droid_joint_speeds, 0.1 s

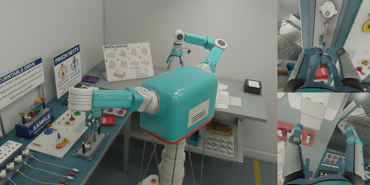R joints 72 97 -43 123 115 -101 -41, 341 -375 243, 1 1 -100, 0 100 1, 126, tips 0 -73 123, 72 0 123, 0 72 123, -72 0 123. L joints 113 105 -125 140 -89 65 132, 289 379 77, 0 -3 -100, 14 99 -3, 17, tips 0 15 123, 15 0 123, 0 -15 123, -15 0 123. Torso joints 363. Base. Camera -705 1066 925, 62 -64 -46, -70 -71 5

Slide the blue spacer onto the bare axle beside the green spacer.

[0.00, -0.01, 0.00, -0.01, 0.00, 0.00, 0.00, 0.00, 0.000, 0.000, 0.000, 0.000, 0.000, 0.000, 0.000, 0.000, 0.000, 0.000, 0.000, 0.000, 0.05, 0.06, 0.16, -0.44, 0.32, 0.21, -0.51, 0.83, 0.000, 0.000, 0.000, 0.000, 0.000, 0.000, 0.000, 0.000, 0.000, 0.000, 0.000, 0.000, 0.000, 0.000, 0.000, 0.00]
